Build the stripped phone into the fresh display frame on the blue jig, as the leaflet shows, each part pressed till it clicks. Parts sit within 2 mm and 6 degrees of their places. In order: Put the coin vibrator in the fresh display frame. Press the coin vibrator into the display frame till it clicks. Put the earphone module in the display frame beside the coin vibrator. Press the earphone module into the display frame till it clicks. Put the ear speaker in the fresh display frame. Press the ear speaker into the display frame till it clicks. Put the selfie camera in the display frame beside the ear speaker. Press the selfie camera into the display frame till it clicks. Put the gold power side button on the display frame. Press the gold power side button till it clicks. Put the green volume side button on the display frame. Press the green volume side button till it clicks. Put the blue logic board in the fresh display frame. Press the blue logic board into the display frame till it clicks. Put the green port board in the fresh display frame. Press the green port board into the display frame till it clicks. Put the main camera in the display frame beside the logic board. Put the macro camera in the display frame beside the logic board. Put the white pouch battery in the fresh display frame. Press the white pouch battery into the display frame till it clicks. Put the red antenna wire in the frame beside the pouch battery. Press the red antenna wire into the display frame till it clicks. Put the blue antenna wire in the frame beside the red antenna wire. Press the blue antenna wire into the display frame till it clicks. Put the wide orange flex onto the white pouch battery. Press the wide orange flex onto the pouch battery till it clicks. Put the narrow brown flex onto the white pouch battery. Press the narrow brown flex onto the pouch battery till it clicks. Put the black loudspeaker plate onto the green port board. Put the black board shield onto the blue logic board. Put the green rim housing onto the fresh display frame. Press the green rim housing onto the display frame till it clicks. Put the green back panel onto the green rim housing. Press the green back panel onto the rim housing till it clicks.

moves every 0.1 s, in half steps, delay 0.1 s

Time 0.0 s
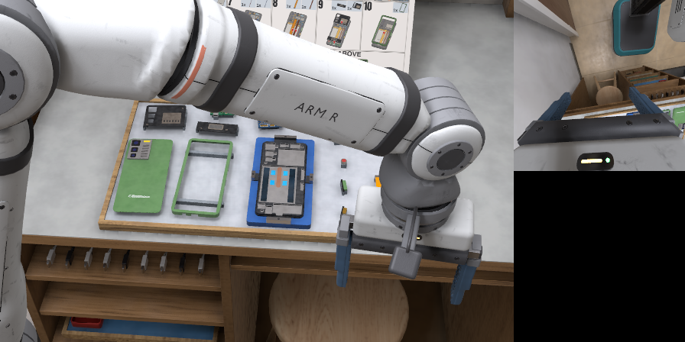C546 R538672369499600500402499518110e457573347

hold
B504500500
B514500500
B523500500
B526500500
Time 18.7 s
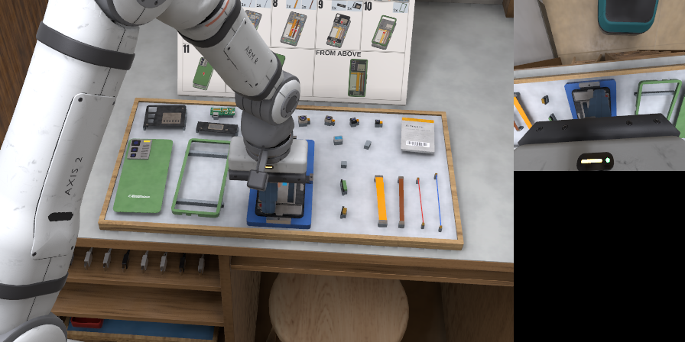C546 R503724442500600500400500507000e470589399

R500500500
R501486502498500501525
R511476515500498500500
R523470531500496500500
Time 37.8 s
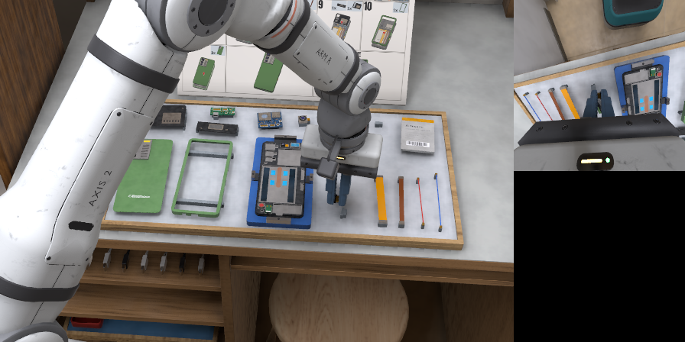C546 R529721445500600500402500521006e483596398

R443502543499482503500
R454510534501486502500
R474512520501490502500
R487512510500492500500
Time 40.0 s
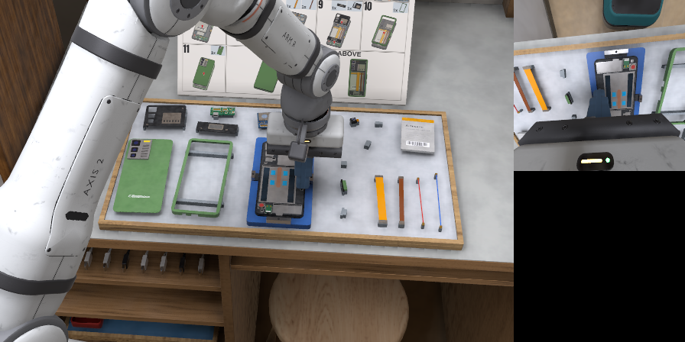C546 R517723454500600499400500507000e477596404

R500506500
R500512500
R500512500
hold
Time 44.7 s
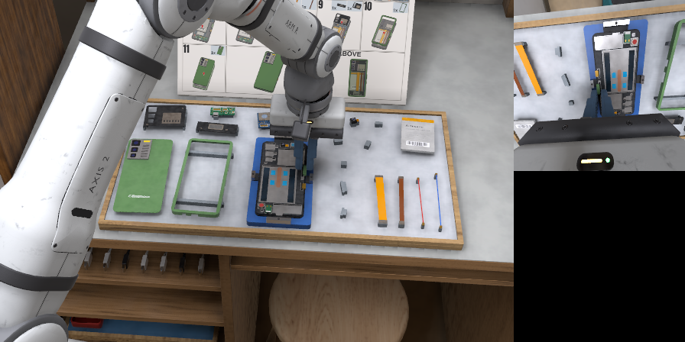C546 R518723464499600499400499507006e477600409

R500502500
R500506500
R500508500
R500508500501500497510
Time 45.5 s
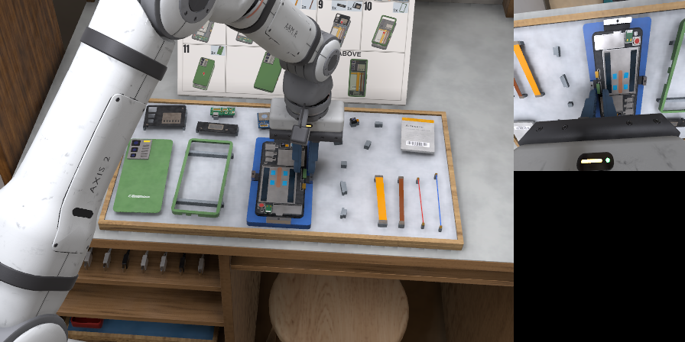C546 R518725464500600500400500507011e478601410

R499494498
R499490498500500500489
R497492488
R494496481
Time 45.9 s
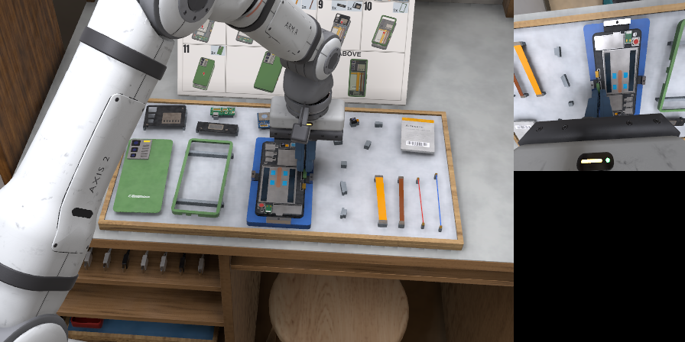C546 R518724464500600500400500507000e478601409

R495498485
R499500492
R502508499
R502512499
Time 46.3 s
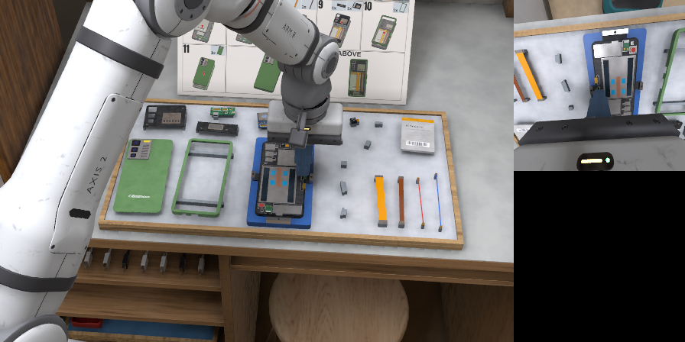C546 R517723461500600499400500507000e477599408

R500510500
hold
hold
hold
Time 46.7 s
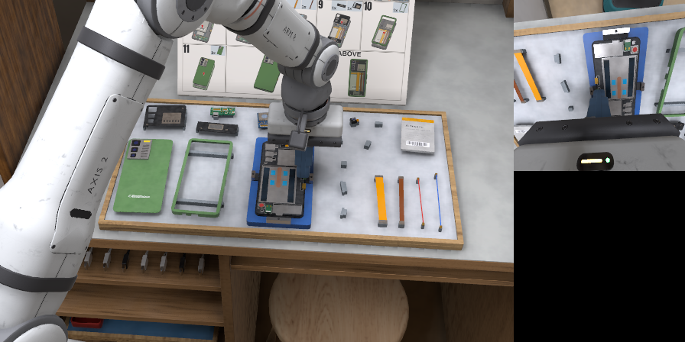C546 R517724461500600500400500507000e477600408

hold
hold
R500494500
R499484503500500500540
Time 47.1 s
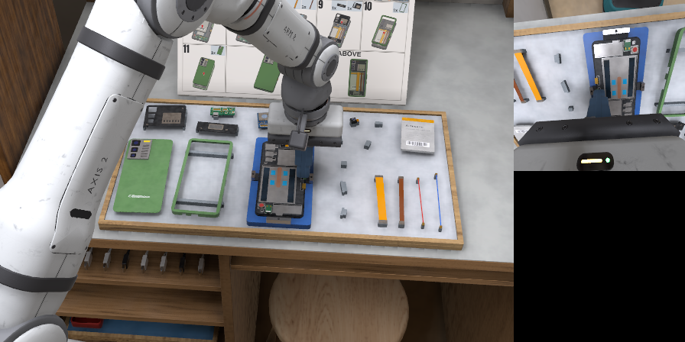C546 R517724461500600500400500507000e477600408

R494474516500498500540
R486474533500496500540
R477480556500494500540
R470488575500494500535
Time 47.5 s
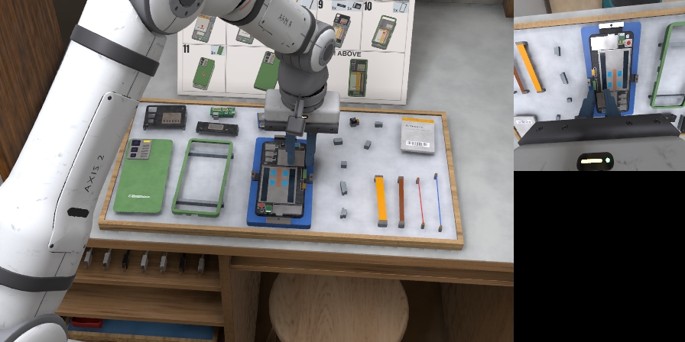C546 R516720466500600500400500506022e476599408

R468494585500492500500
R467500587500490500500
R469504582500490500500
R470510575500492500500
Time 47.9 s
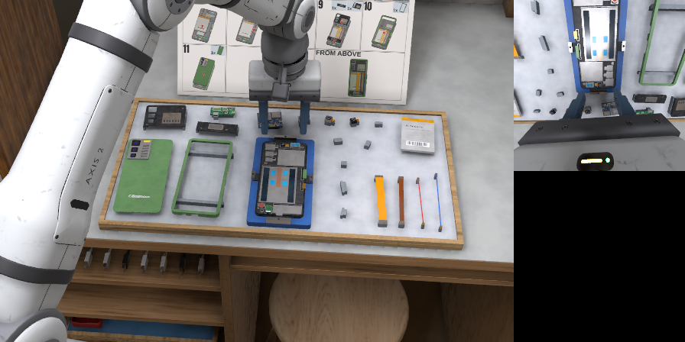C546 R509719483500600499400500499052e472604416

R477514561500492500500
R483516545
R490514526503496501500
R495512513
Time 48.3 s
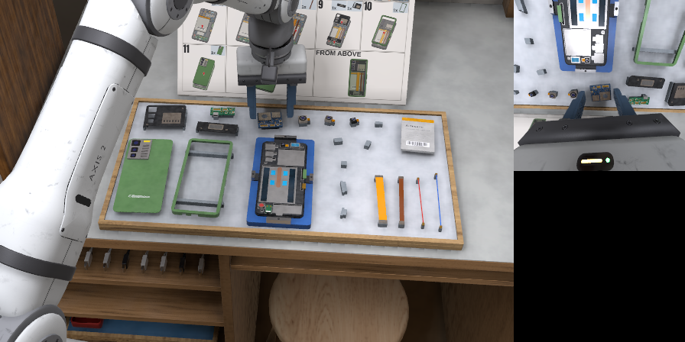C546 R504722494500600499400500495052e470611424

R497508503500498500500
hold
hold
hold
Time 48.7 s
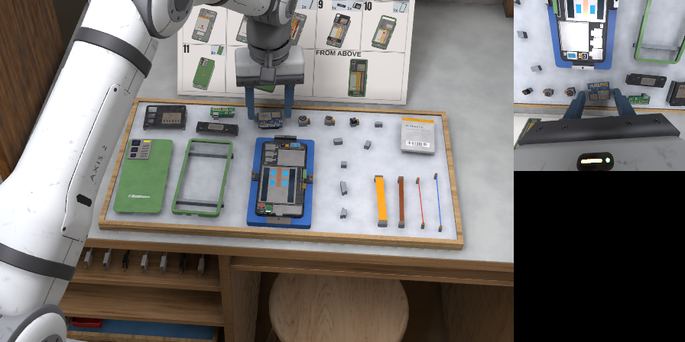C546 R504723495500600499400500494052e470613425

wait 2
R500508500
R502516499
R502516499
R500510500
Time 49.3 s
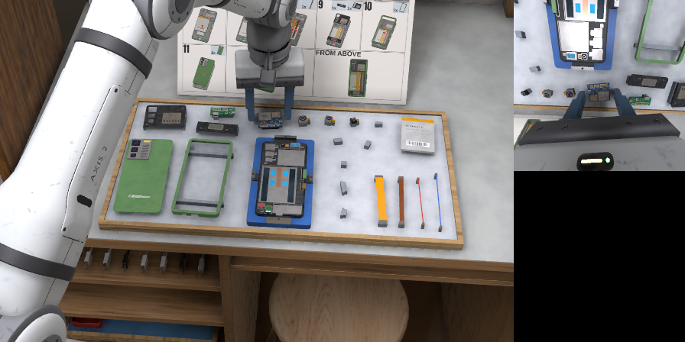C546 R504725495500600499400500494052e470614426

hold
hold
R500500500502498499460
R500500500502498499460
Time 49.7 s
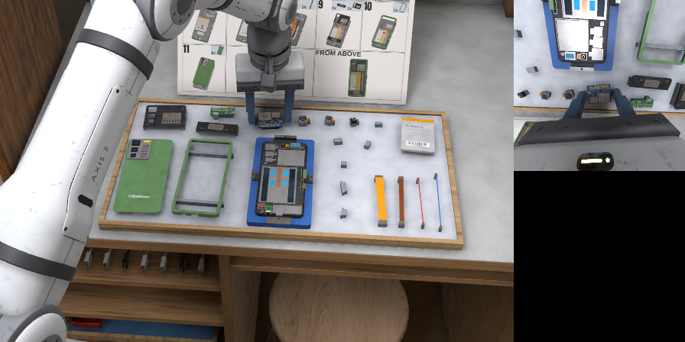C546 R504726495500600499400500494052e470614426

R499500498500500500460
R500500500500502500460
R500500500500500500490
R500500500500500500490
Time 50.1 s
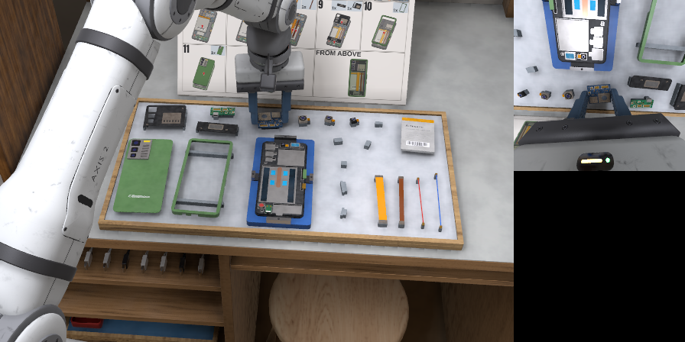C546 R504726495500600500400500494042e470614426

R500498500500500500490
R500492500
R501484497
R504476485500502500500
R510472469500504500500
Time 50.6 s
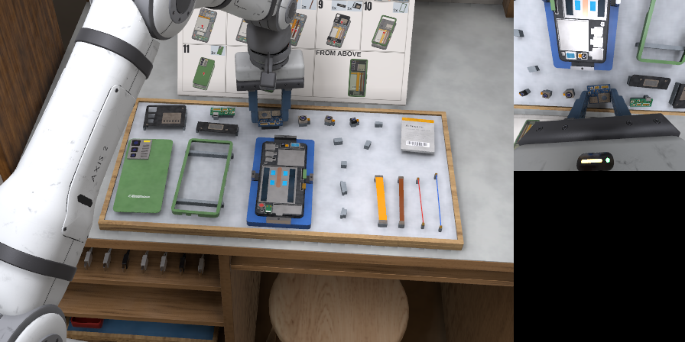C546 R504725495500600500400500493042e470613426

R520476447500508500500
R527484429498510501500
R528494422498510501500
R526500425500512500500
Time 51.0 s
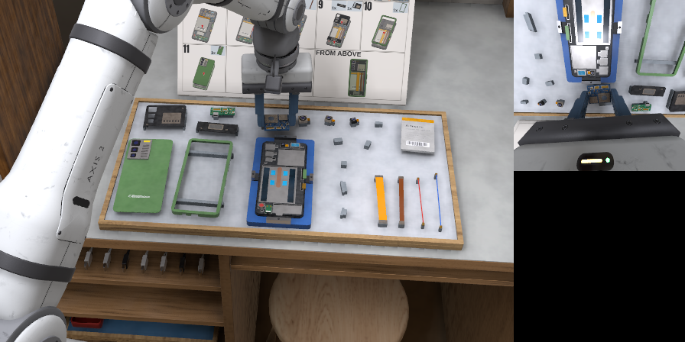C546 R508720486500600500400500498042e471606419

R521506440500510500500
R516512453500508500500
R509514472498506501500
R505512487
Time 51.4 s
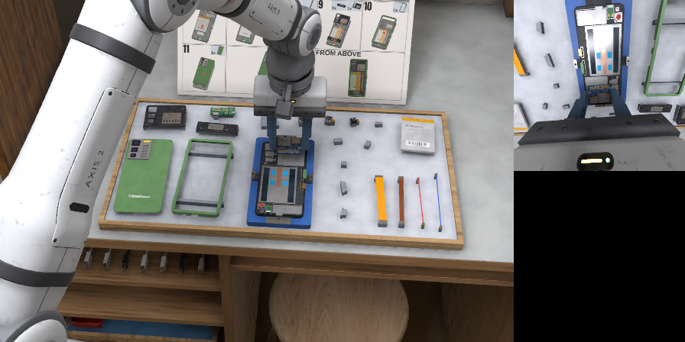C546 R512721473500600500400500505042e474602413

R503506497500502500500
hold
hold
hold
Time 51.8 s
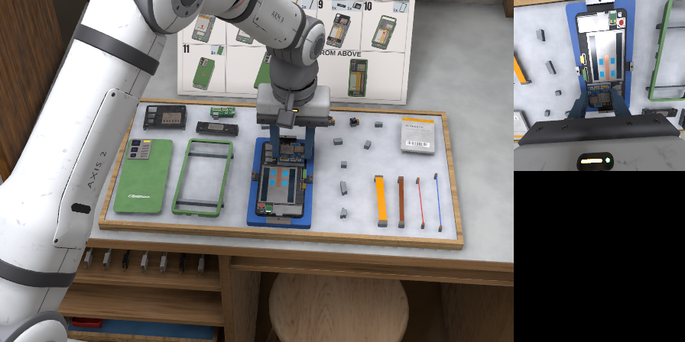C546 R513723471500600500400500507042e475602413

R498502501
R498506501
R500508500
R500508500500500500510
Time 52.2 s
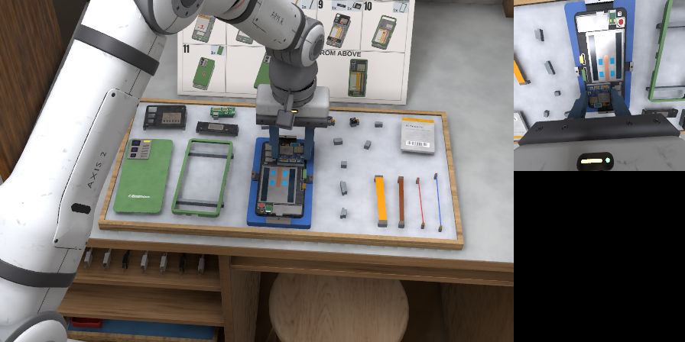C546 R513724471500600500400500507042e475602413

R500504500500500500504
R500500500
R500494500
R500488500500500500468
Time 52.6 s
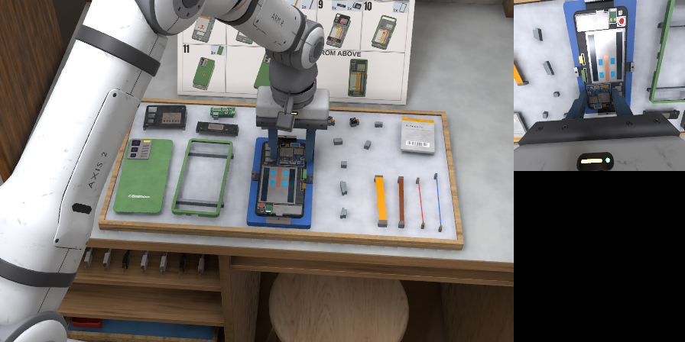C546 R513725471500600499400500507046e475603413

hold
R499496498
hold
hold
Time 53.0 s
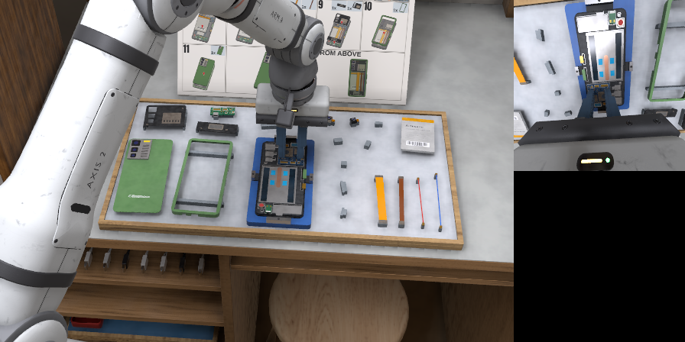C546 R513723471500600499400500507015e475602413

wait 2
R500502500
R500506500
R500510500
R500510500
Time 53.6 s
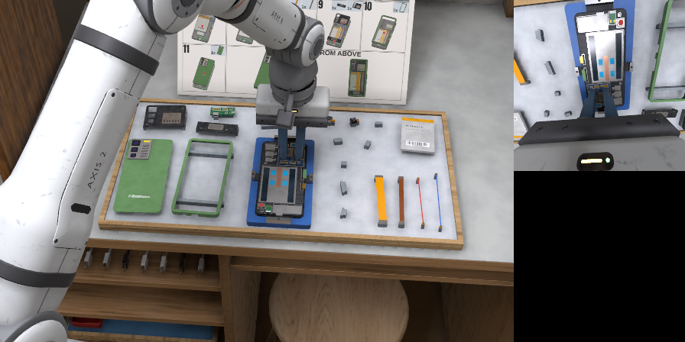C546 R513724471500600499400500507014e475602413

R500514500
R500516500
R500516500
hold
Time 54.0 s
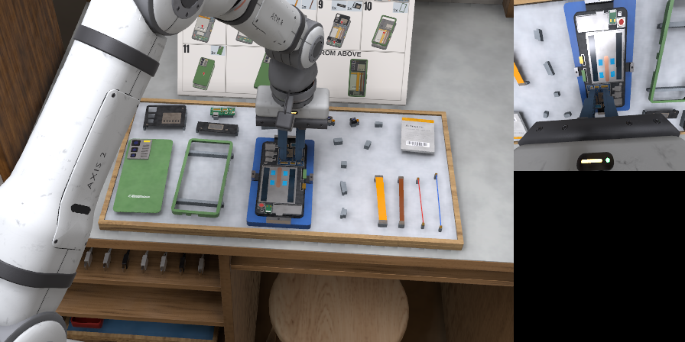C546 R513724471500600500400500507014e475602413

hold
R500500500
R498486501500502500514
R494478507500510500500
R486474513500520500500
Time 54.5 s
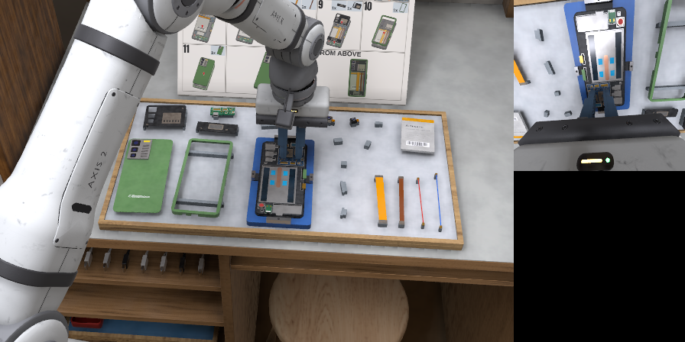C546 R513723471500600500400500508018e475602413

R475480527500530500500
R464486538500540500500
R460490542500550500500
R460494542500558500500
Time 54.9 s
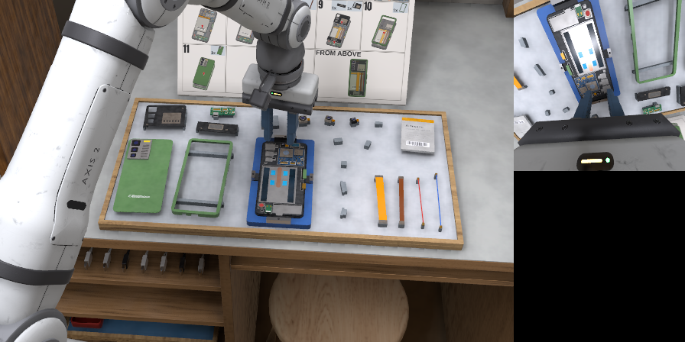C546 R507719477500600499405500532028e471601414

R461496544500562500500
R459498545500564500500
R459500545500566500500
R459502545500566500500
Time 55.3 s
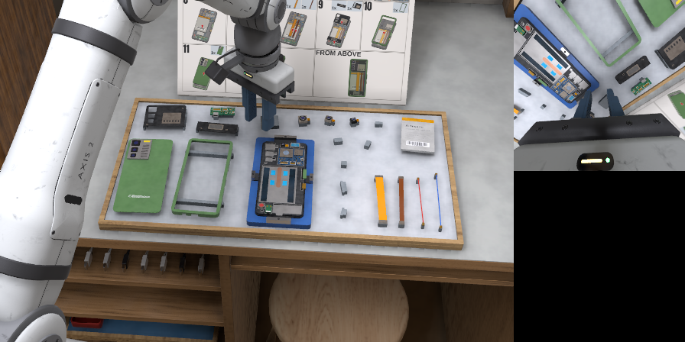C546 R499718486500600499428501569028e467603418

R458504543500566500500
R460506542500564500500
R463508541502560499500
R466510537502554499500
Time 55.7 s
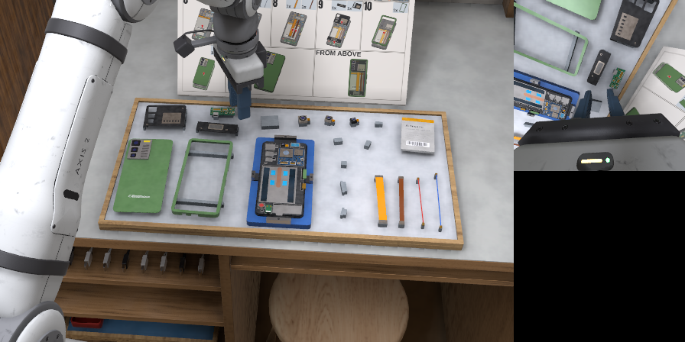C546 R490719495500600499466501594028e463607423

R472514530501546502500
R479514521501536502500
R490514511500526500500
R495508504500516500500
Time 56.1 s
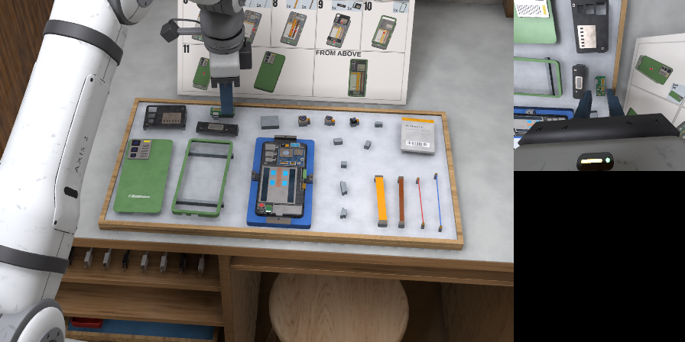C546 R485722501500600499496501600028e460610427

R498504501500508500500
hold
R500500500
hold
R500502500
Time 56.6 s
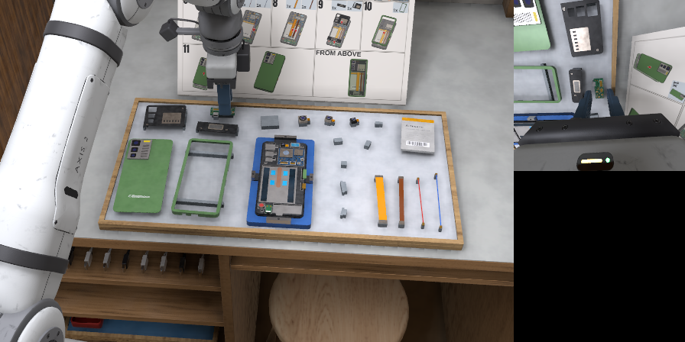C546 R485723501500600499502501600028e460611428

R500508500
R500516500
R500516500
R499510498
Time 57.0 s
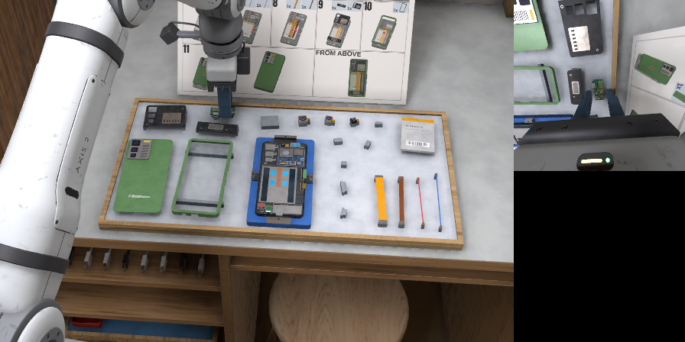C546 R485725501500600499502501600028e460612429

hold
R500500500
R500500500502500499472
hold
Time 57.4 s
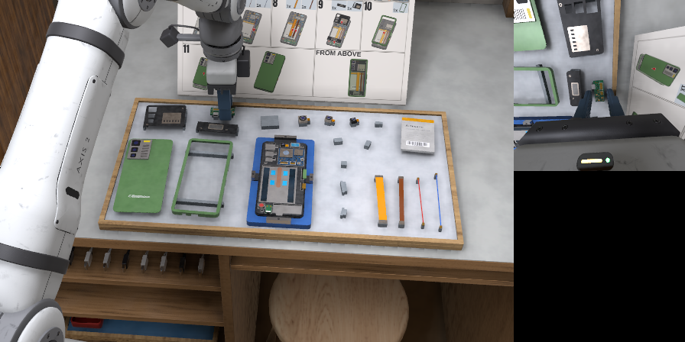C546 R485726501500600499501501600028e460613429

hold
hold
R500500500
hold
R500498500
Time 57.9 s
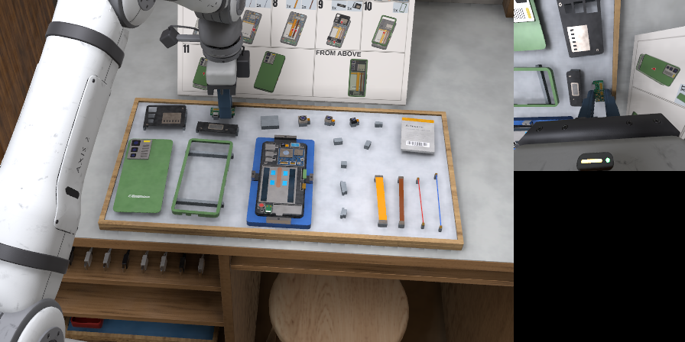C546 R485726501500600499502501600017e460613429

R500492500
R501484497
R508474483
R517470464
R529470439500502500500
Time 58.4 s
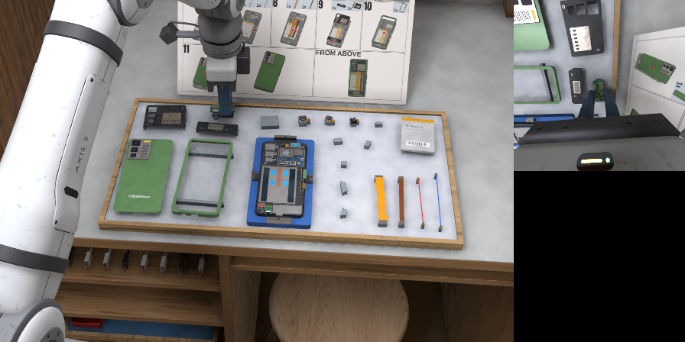C546 R485724500500600499501501600017e460611428

R539476417
R544482403498502501500
R545488401498504501500
R545494401
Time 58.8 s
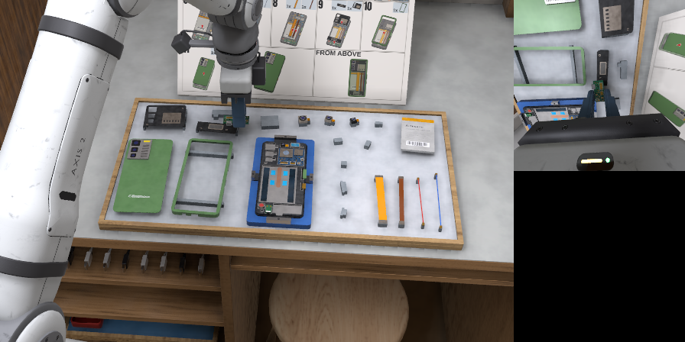C546 R492718485500600500503500600017e463601418

R545498401
R547500400500502500500
R545504401500504500500
R543508406
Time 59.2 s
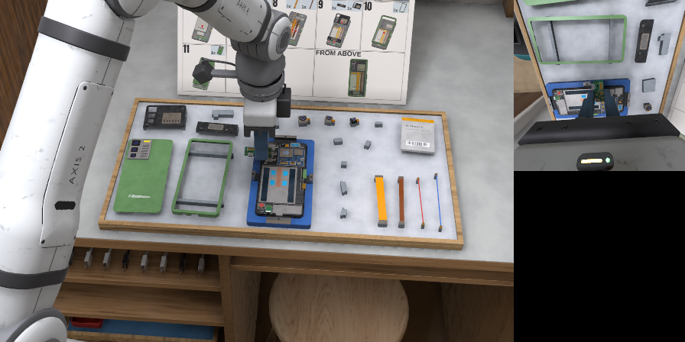C546 R502718464500600500504500600017e468593407

R538512415497502499500
R532516431497502499500
R525518447
R514516467
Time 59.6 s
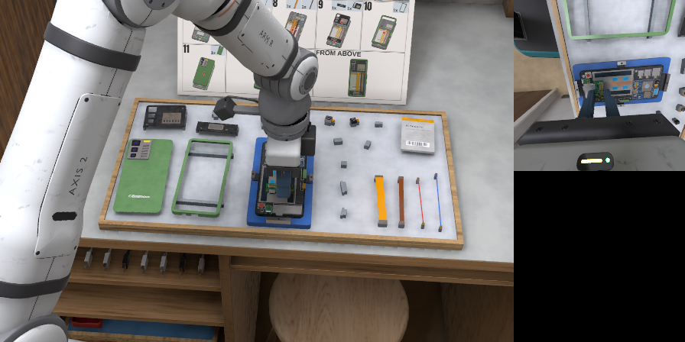C546 R510720447500600499506501600017e472590399

R507514486500502500500
R503508497
hold
hold
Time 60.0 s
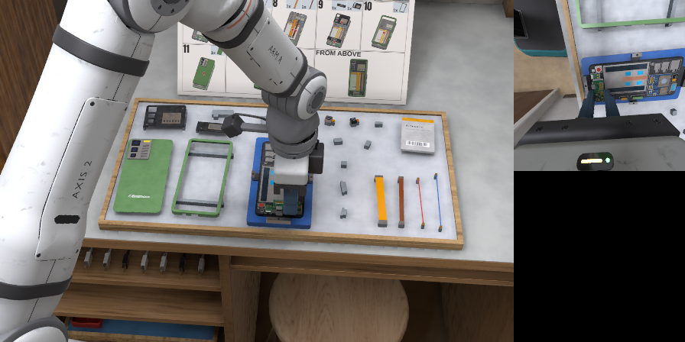C546 R512723443500600499507501600017e474591398

hold
R500504500
R499508498
R499508498
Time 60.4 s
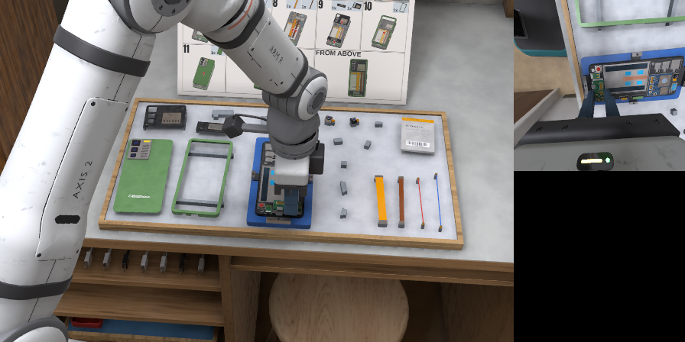C546 R512723442500600499507501600017e474591398

R500506500500500500510
R500504500500500500504
hold
R499500498
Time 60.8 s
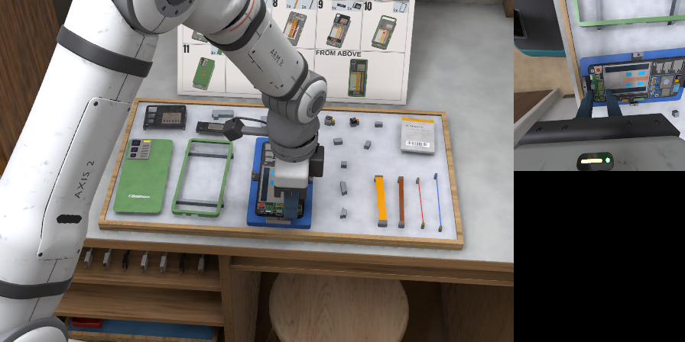C546 R512725443500600500508500600026e475592399

hold
hold
hold
R500494500
R500490500500500500479
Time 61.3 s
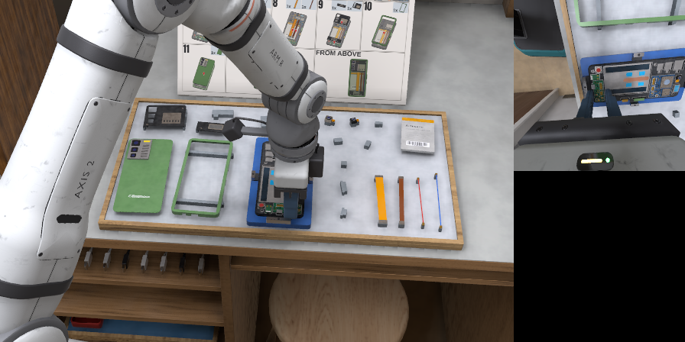C546 R512725442500600499507501600021e475592399

hold
hold
R500500500
hold
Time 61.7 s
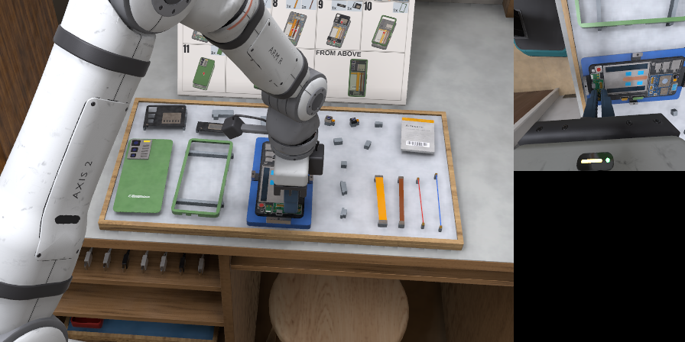C546 R512723442500600499507501600002e475591398

hold
hold
R500504500
R500508500
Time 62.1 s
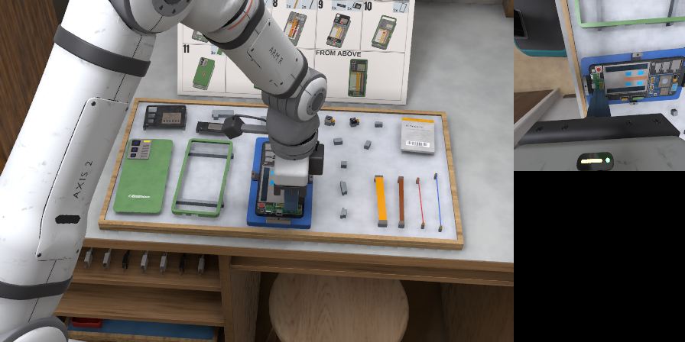C546 R512723442500600499507501600000e474591398

R500512500
R500512500
R500514500
hold
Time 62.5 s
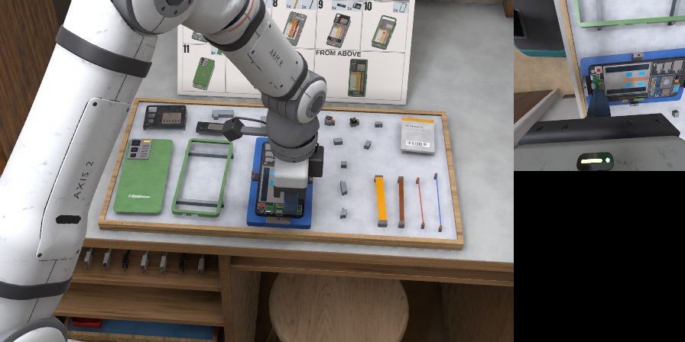C546 R512724443500600500507500600000e475592399

hold
R500498500
R501482502500500500525
R502470519500498500500
R505468540500496500500
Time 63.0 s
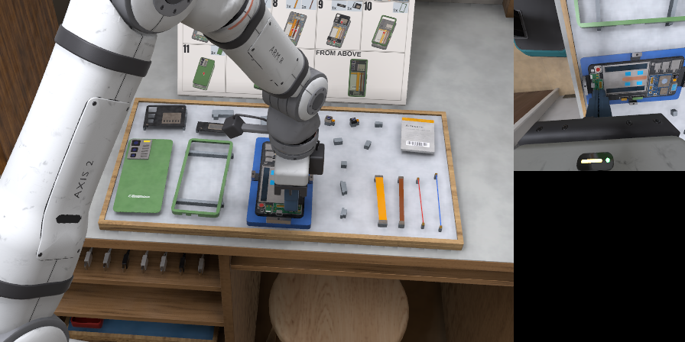C546 R512722443500600499507501600005e474591398

R508478571500496500500
R510484592500494500500
R514490604500492500500
R514494605500490500500
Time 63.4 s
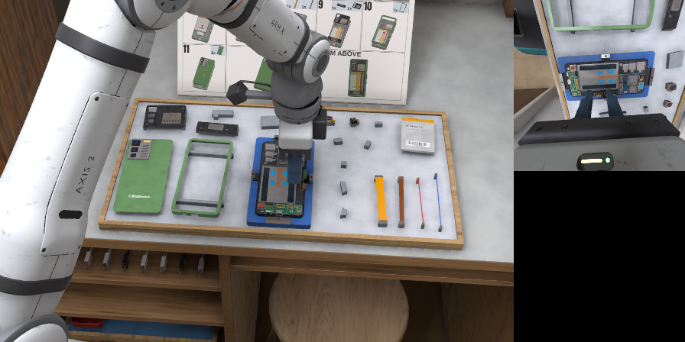C546 R514718458500600499503501600025e473593403

R513500608500490500500
R513504606502490499500
R512508600502490499500
R512512591502492499500
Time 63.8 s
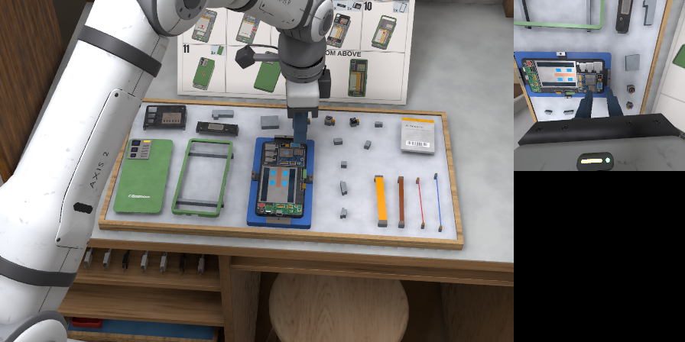C546 R516718480500600499496501600025e475604414

R509516575500494500500
R508520556500494500500
R504518533
R501514517502498499500
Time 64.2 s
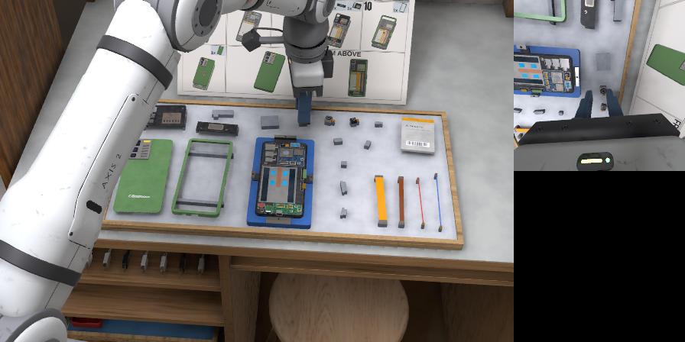C546 R518722494500600498492502600025e477616424

hold
R500502500
hold
hold
